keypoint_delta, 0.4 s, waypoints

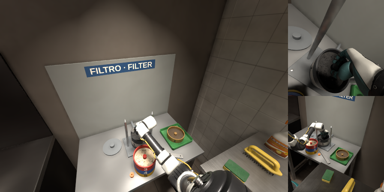R -31 681 564, 0 100 0, -48 0 87, 23, tips 15 26 124, 23 65 125, 6 64 125, -10 43 56, -22 42 51. Base. Camera 790, 0 52 85, 100 0 0

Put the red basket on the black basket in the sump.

R500498500506500491496500509t500495500i500506500m500508500r500498506l501498506 B500500500
